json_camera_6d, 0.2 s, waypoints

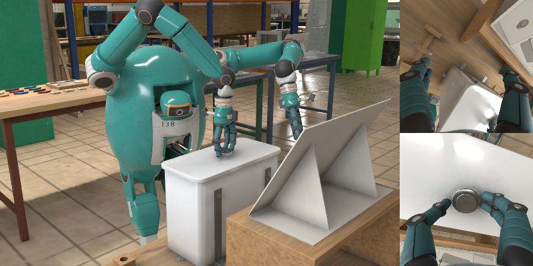R 79 52 1365, 2 96 29, 48 -27 84, 57, tips 0 -38 146, 12 36 147, -12 36 147. L 340 5 1435, 18 98 -11, -25 -6 -97, 126, tips 0 75 145, 12 -74 147, -12 -74 147. Base. Camera 774, -2 -96 -29
{"right": {"position": [0.079, 0.052, 1.365], "rotation": [-0.877, -0.127, 0.463, 0.480, -0.265, 0.836], "gripper": 0.057, "thumb": [0.000, -0.038, 0.146], "index": [0.012, 0.036, 0.147], "middle": [-0.012, 0.036, 0.147]}, "left": {"position": [0.340, 0.005, 1.435], "rotation": [0.951, -0.202, -0.236, -0.253, -0.063, -0.965], "gripper": 0.126, "thumb": [0.000, 0.075, 0.145], "index": [0.012, -0.074, 0.147], "middle": [-0.012, -0.074, 0.147]}, "base": [0.000, 0.000, 0.000]}

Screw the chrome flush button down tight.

{"right": {"position": [0.080, 0.054, 1.364], "rotation": [-0.998, -0.003, 0.064, 0.062, -0.294, 0.954], "gripper": 0.061, "thumb": [0.000, -0.040, 0.146], "index": [0.012, 0.038, 0.147], "middle": [-0.012, 0.038, 0.147]}, "left": {"position": [0.340, 0.004, 1.435], "rotation": [0.951, -0.202, -0.236, -0.253, -0.063, -0.965], "gripper": 0.126, "thumb": [0.000, 0.075, 0.145], "index": [0.012, -0.074, 0.147], "middle": [-0.012, -0.074, 0.147]}, "base": [0.000, 0.000, 0.000]}
